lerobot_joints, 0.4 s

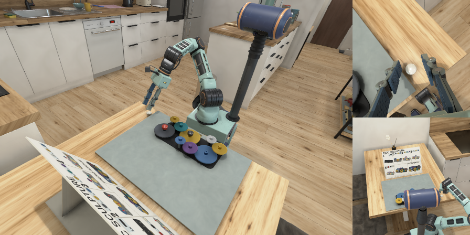R joints -47 -59 -51 133 120 -71 44, 306 -245 825, 42 -21 -88, -48 -87 -2, 46. Torso joints 55. Base. Camera 931 282 1372, -69 -38 -61, -54 84 9
{"j1.pos": -46.7, "j2.pos": -59.4, "j3.pos": -51.2, "j4.pos": 133.2, "j5.pos": 119.6, "j6.pos": -71.3, "j7.pos": 44.0, "grip.pos": 34, "t1.pos": 54.9, "forward.pos": 0.0, "left.pos": 0.0, "turn_left.pos": 0.0}

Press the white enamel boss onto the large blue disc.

{"j1.pos": -46.4, "j2.pos": -57.5, "j3.pos": -51.6, "j4.pos": 135.4, "j5.pos": 118.7, "j6.pos": -69.3, "j7.pos": 48.5, "grip.pos": 34, "t1.pos": 54.9, "forward.pos": 0.0, "left.pos": 0.0, "turn_left.pos": 0.0}
